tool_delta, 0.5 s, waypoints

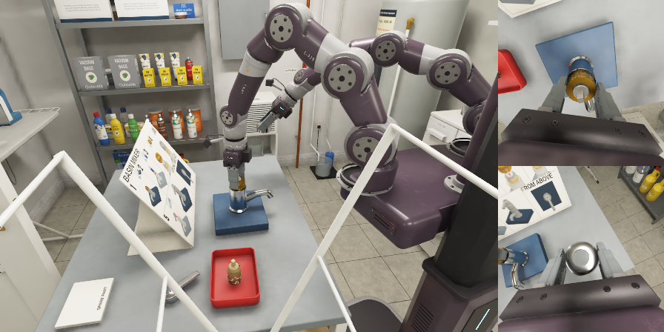R 44 416 1027, -65 75 9, 14 0 99, 54. L -50 501 769, 0 100 0, 29 0 96, 49. Base. Camera 643, -1 50 86, 100 3 0

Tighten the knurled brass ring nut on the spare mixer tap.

R500500500500500500490 L501500498500500500513 B500500500
